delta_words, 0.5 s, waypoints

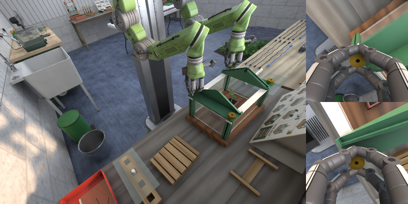R 121 450 527, 0 100 0, 21 0 -98, 0, tips 20 -4 145, 18 3 145, -18 4 145, -18 -3 145. L 361 454 708, 0 100 0, -1 0 -100, 0, tips 19 6 146, 18 -2 145, -18 -4 146, -18 2 145. Base. Camera 661, -11 68 73, 99 17 0

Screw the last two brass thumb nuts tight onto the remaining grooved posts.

R down 1 tipaway 0 open 14t498490501i500512501m500511501r500488501 L right 2 up 1 tipaway 0 open 15t499510501i500487502m500489501r500513502 B500500500
